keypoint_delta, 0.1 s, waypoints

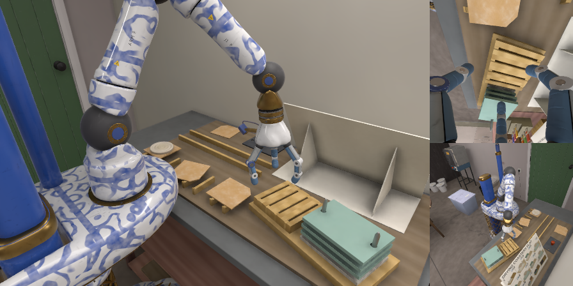R 144 424 608, 11 99 -11, 94 -6 34, 96, tips 0 -60 147, 47 27 147, -47 27 147. Base. Camera 1360, -2 47 88, 100 4 0

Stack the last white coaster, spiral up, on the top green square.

R463507543502498501493501501t500504500i499500500m501500500 B500501500
